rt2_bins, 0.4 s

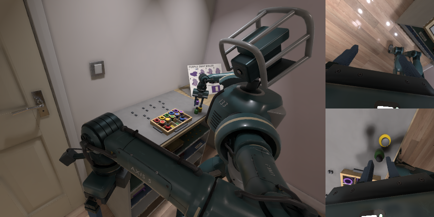R 208 -436 89, 0 0 -100, -100 -1 0, 34. L 375 450 246, 0 0 -100, 0 -100 0, 110. Base. Camera 221 643 650, 20 -84 -51, -96 -28 8

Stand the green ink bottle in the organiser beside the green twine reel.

0 129 128 122 128 128 128 177 128 128 128 128 128 128 0 128 128 128
